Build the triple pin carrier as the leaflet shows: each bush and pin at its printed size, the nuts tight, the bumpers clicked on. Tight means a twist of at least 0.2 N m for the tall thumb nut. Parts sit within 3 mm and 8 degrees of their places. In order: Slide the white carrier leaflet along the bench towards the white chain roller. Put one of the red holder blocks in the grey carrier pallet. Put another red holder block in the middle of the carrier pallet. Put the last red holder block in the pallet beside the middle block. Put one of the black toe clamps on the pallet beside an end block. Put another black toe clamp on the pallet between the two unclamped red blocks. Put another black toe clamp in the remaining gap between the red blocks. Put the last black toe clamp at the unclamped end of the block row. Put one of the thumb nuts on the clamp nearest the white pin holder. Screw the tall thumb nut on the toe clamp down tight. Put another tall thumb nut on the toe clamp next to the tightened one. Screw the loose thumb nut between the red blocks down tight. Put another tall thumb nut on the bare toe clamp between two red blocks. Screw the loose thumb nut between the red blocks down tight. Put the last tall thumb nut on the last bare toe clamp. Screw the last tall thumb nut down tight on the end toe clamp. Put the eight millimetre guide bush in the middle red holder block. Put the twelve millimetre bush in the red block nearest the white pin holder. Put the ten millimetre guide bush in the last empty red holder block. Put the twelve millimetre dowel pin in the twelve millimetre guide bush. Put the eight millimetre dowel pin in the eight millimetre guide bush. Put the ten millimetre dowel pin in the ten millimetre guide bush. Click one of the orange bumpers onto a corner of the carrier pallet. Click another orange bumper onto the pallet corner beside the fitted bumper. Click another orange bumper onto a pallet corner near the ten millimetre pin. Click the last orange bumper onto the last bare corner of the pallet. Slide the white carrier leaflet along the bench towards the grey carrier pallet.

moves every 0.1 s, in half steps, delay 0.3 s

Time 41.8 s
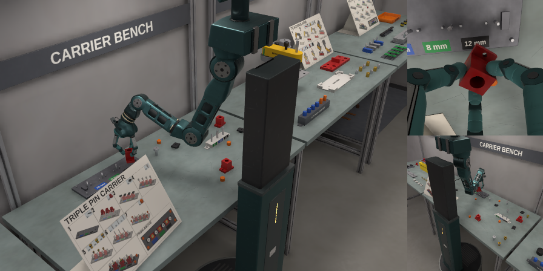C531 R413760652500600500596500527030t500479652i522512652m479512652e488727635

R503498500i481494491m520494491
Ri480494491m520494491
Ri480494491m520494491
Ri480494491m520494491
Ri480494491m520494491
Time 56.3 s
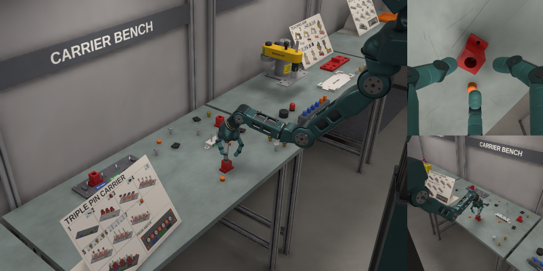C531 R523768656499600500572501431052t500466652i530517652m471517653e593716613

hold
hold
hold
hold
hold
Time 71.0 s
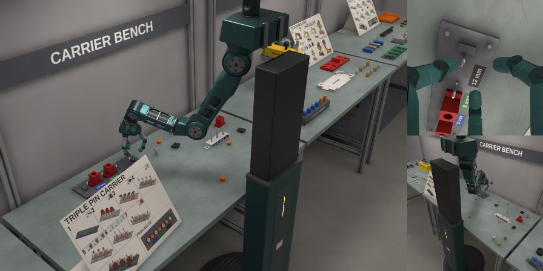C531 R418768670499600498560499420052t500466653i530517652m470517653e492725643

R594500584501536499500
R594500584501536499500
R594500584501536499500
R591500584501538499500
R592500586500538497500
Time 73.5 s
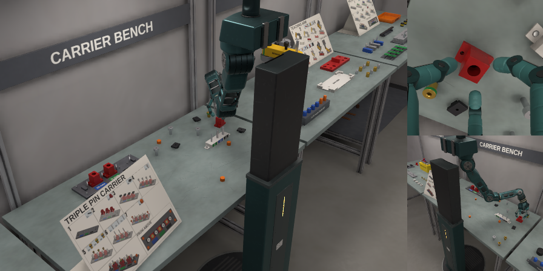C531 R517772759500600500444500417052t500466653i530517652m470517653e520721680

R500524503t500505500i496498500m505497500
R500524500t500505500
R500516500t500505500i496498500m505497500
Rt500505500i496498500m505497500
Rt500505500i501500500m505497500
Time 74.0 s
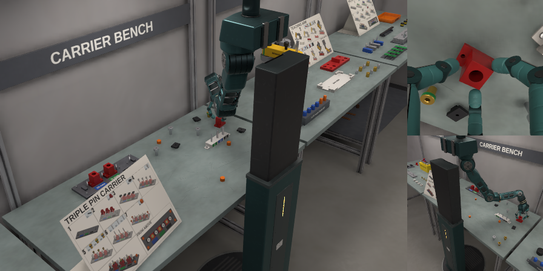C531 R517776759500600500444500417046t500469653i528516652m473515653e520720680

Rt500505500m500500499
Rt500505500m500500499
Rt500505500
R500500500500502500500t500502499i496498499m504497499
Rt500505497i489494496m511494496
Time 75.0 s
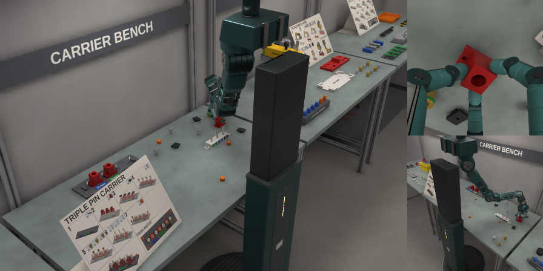C531 R517778759500600500443500418032t500482651i526515652m478512652e520720680

R500498500
R500486500
R500468500
R499442499
R494426497t500508496m517492492
R476436493497506500500i483491493m517492492
R452458489496514499500i483491493m517492492
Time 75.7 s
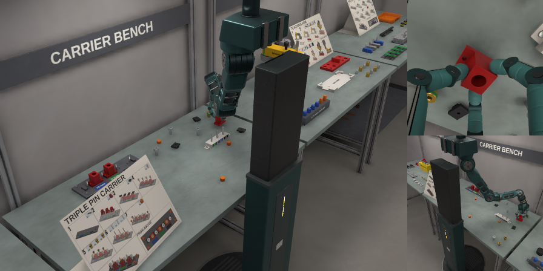C531 R517773759500600500443500418032t500482651i526515652m478512652e520720680

R424478483496524499500i483491493m517492492
R401492475496532499500i483491493m517492492
R391496468499536499500i483491493m517492492
R387496464501540501500i483491493m517492492
R388496462504546504500i483491493m517493492
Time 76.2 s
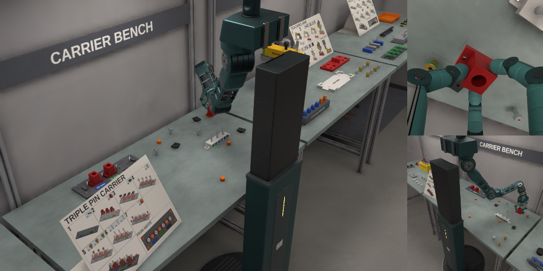C531 R501761755500600498430499429032t500482651i526515652m478512652e511716683

R391496462509550511500t500508497i483491493m517493492
R392498467513556524500i483491493m518493492
R397500471517562537500i483491493m518493492
R405500476519566547500i483491493m518493492
R416500479519570552500i483491493m518493492
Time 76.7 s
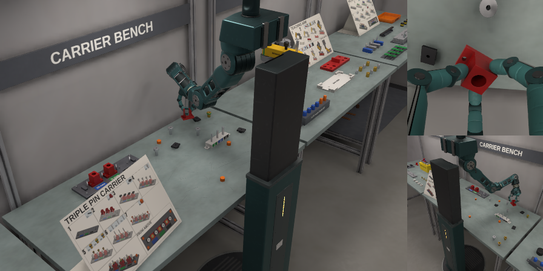C531 R472760746494600504408496461032t500481651i526515652m479512652e498711683

R433500479513572555500i483491493m518493492
R445500476505572555500i483491493m518493492
R455500472495574551500i483491493m518494492
R459500468488574547500i483491493m518494492
R463502463479574541500i483491493m518494492
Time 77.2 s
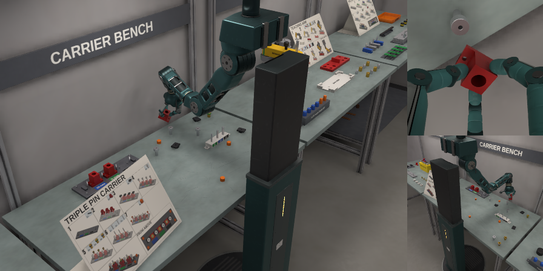C531 R448760740463587534413455520032t500482651i526515652m479512652e495715676

R466502461469574534500i483491493m518494492
R464498456461574526500i483491493m518494492
R462498451455572517500i483491493m518494492
R463498441449570506500i483491493m518494492
R463500429443566497500i483491493m518494492
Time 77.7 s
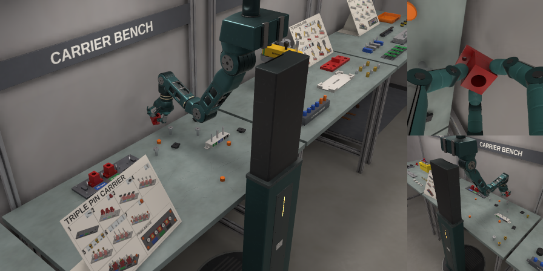C531 R437760731463580547469442575032t500482651i526515652m479512652e497719670

R460498415443562489500i483491493m519494492
R457498404448556485500t501507497i482491493m519494492
R454498398460548483500i482491493m519494492
R451500396472540486500i482491493m519494492
R448502393482532490500i482491493m519494492
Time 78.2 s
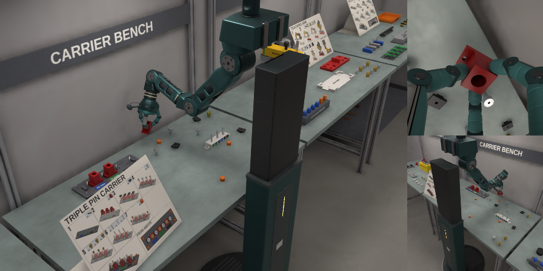C531 R426760707490598515531489594032t500481651i526515652m479512652e486712672

R447502394490526493500t501507497i482491493m519495492
R449502396496522496500t501507497i482491493m519495492
R450502400497518500500t501507497i482491493m519495492
R459508414500514503500t501507497i482491493m519495492
R469514432501510504500t501507497i482491492m519495492
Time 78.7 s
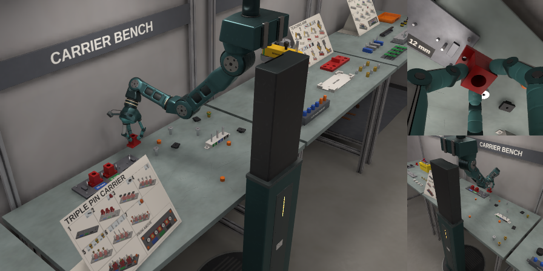C531 R413761680502600501556498583032t500481651i526515652m479512652e480712664

R481520459500506503500t501507497i482491492m519495492
R491522483t501507497i482491492m519495492
R499516496t501507497i483491493m519495492
Rt501507497i483491493m519495492
Rt501507497i482491492m519495492
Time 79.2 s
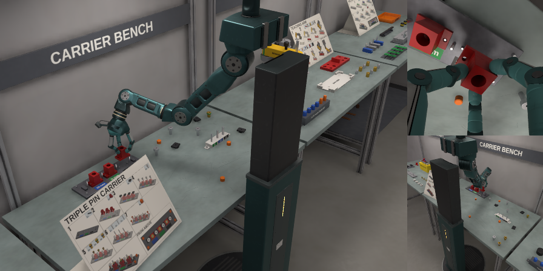C531 R404764662501600500564499577032t500481651i525515652m479512652e477713654

Rt501507497i482491492m519495492
R500500500t501506497i482491492m519495491
R501508496501496501500i483491493m519495492
R501518490501492501500t501506497i483492493m519495492
R501524493501494501500t501507497i483492493m519495492
R500522497t501506498i483492493m519496492
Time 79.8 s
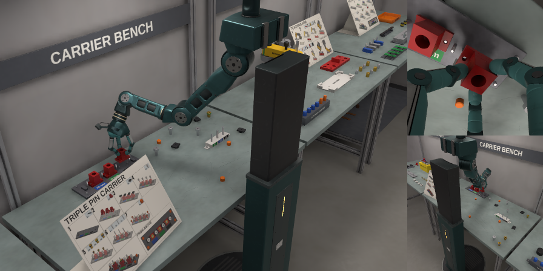C531 R404767661500600501563499578032t500481651i526515652m479512652e477714653

R500518500t501506498i483491493m519496492
R500514500t501506498i483491493m519496492
R500512500t501507497i483492493m519496492
R500512500t501507497i483492493m519496492
R500508500t501506497i483491493m519496492
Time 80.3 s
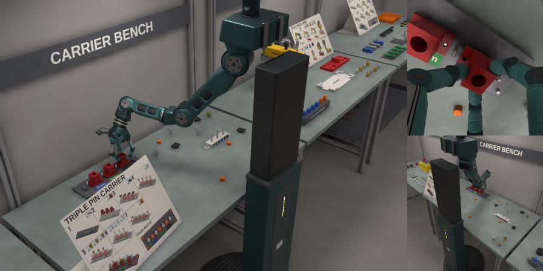C531 R404772660500600501561499579032t500481652i526515652m479512652e478714652

Rt501506497i483491492m519496492
R500504500t501506497i483491492m519496492
R500506500t501506498i483491493m519496492
R500504500t501506498i483492493m519496492
Rt501506498i483492493m519496492
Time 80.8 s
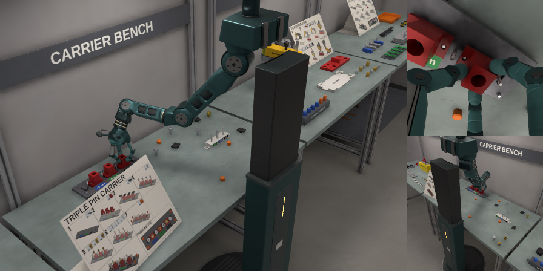C531 R404774660500600501561499579032t500481651i525515652m479512652e478714652

Rt501506497i483492493m519496492
Rt501506497i483492493m519496492
Rt501504498i487494495m514496494
Rt500501500i496498499m505499499
R500498500t500499500i501500500m499500500
Rt500499500
Rt500498500i501501500m499501500
Rt500497500i501501500m498501500
Rt500497500i502501500m498501500
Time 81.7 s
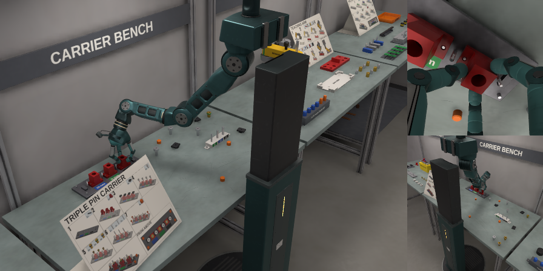C531 R404775660500600501561499579036t500480652i527516652m477513652e478714652

Rm498501500
R500496500t500495500
R500480500t500494501i499500500
R503466503t500493501i501500500m498501500
R516468510500508500500t500490500i505503500m493504500
R534478522500518500500t500489500i507504500m492505500
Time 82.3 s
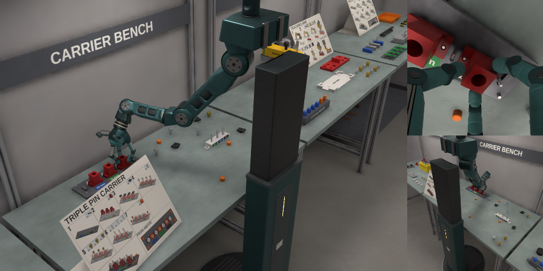C531 R404775660500600501561499579042t500475652i529517652m475515652e478714652

R558488541499534499500i505503500
R578496558499548499500i501501500
R595502566500556500500t500499500
R602502570500562500500
R602502573500566500500
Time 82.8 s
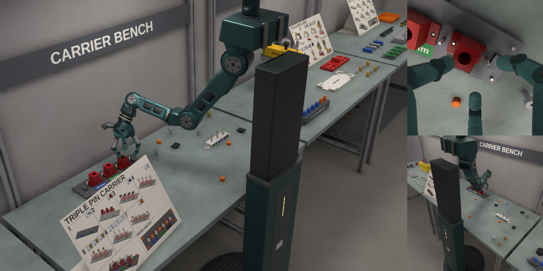C531 R411768665500600501572500570061t500461652i535520652m467519652e485719653

R602502573500568500500
R602502573500570500500
R601504572500572497500
R595516569500568497500
R585530562501562499500
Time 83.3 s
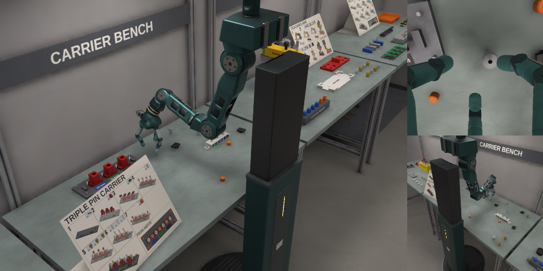C531 R439768684499600500598501517063t500460652i534520652m466520652e508729650

R562546545501546499500
R537552528501528499500
R517538514501512499500
R504516504501504499500
hold
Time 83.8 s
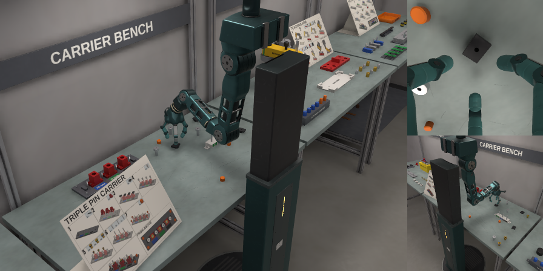C531 R463774701499600499591501459063t500460652i534520652m466520652e521733645

R499502499
hold
hold
R499510501
R497520503
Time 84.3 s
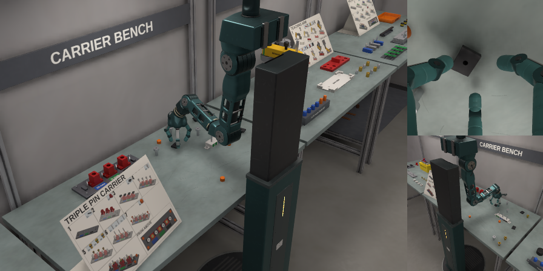C531 R465779703499600500589500454063t500460652i534520652m466520652e522733644

R499526501
R499524501
R500516500
R500506500501500499500
R500504500
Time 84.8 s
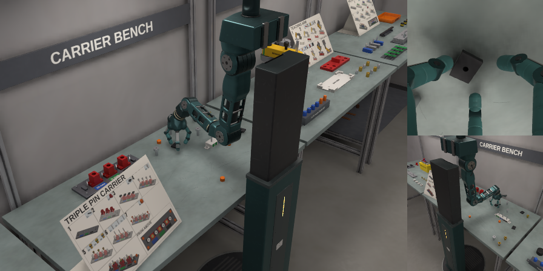C531 R465783703500600500589500454063t500460652i534520652m466520652e522733644

R500506500
R500506500
R500508500
hold
hold
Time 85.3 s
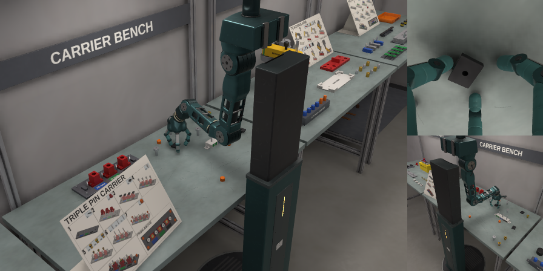C531 R465785703500600500589500454063t500460652i534520652m466520652e522733644

R500502500
R500498500t500502500i498499500m502499500
Rt500505500i496498500m504498500
Ri496498500
Rt500505500i496498500m504498500
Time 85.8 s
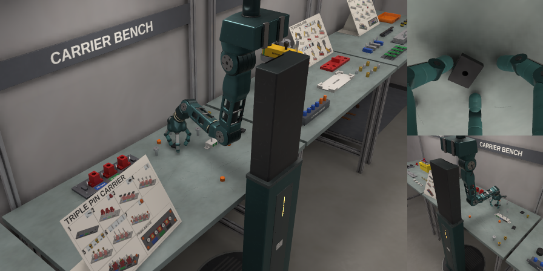C531 R465785703500600500589500454063t500460652i534520652m466520652e522733644

Rt500499500i496498500m504498500
Ri496498500
Ri496498500m504498500
Ri496498500m503498500
Ri496498500m503498500
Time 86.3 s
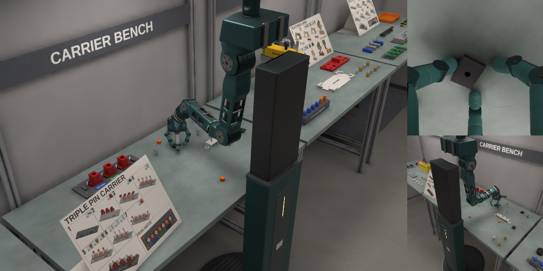C531 R465785703500600500589500454051t500465652i529517652m471517652e522733644

Ri496498500m503498500
Ri496498500m503498500
Ri496498500m503498500
Ri496498500m503498500
Ri496498500m503498500
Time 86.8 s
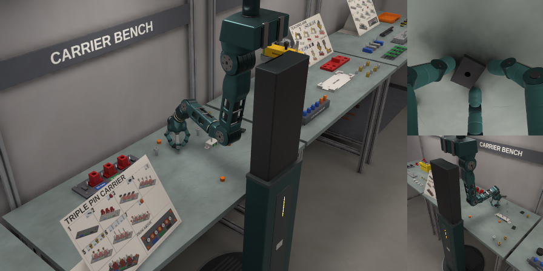C531 R465785703500600500589500454044t500463652i523513652m476514652e522733644

Ri496498500m503498500
Ri496498500m503498500
Ri496498500m504498500
Ri496498500
Ri496497500m504498500
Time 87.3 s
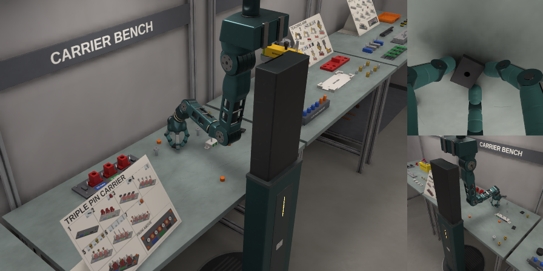C531 R465785703500600500589500454037t500463652i518510652m480511652e522733644

Ri495497500m504498500
Ri500500499m504498500
Ri501501499m504498500
Rm504498500
Rm505497500
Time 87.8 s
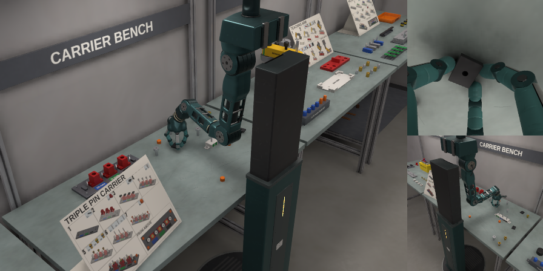C531 R465785703500600500589500454030t500463652i513507653m485509652e522733644

Rm505497500
Rm506497499
Rm506496499
Rm507496499
Rm503498498
hold
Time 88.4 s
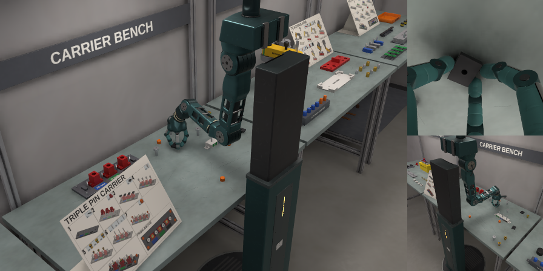C531 R465785703500600500589500454027t500461653i514508652m490506654e522733644

hold
R500500500
hold
hold
Rt500506499i496498498m506497497
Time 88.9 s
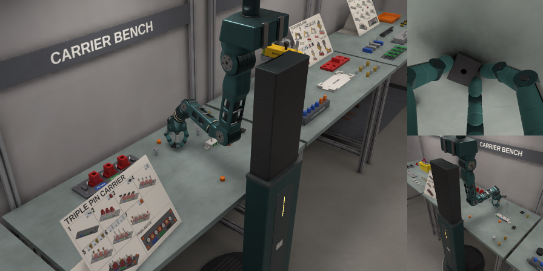C531 R465785703500600500589500454027t500461653i514508652m491505653e522733644

Rt500507498i494497497m508496495
hold
Rm507496496
hold
Rt500507499
R500498500
R500486500
R500468500
